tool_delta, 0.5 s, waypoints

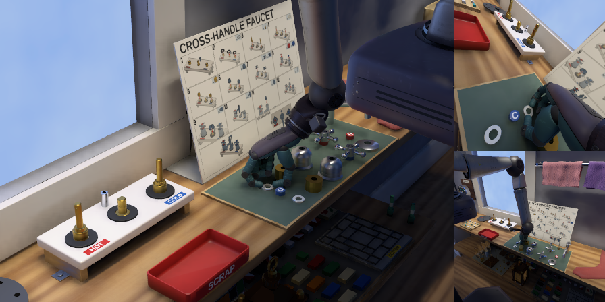R 94 732 1219, 0 99 -15, -100 0 2, 9, tips 17 30 107, 18 63 108, 7 44 66, -10 41 59, -22 40 53. Base. Camera 734, 1 47 88, 100 -1 0

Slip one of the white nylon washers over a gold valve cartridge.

R513519472499500503491t500503499i500496499m500500499r500500500l500500500 B500500500
